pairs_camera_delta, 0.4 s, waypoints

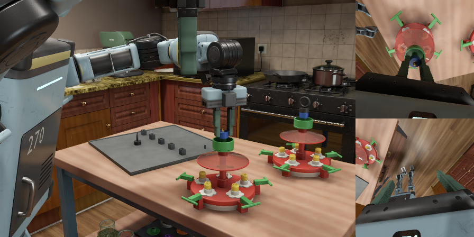R 13 -86 525, 2 97 25, 2 25 -97, 110. L 124 35 957, 2 97 25, 96 -9 25, 26. Base. Camera 473, -2 -97 -25

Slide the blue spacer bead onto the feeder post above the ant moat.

R: position x=+0 y=+0 z=+0 | L: position x=+0 y=+2 z=+1 rotation rx=+0.0 ry=+0.0 rz=-0.1 grip=+10 | base forward=+0 left=+0 turn_left=+0.0
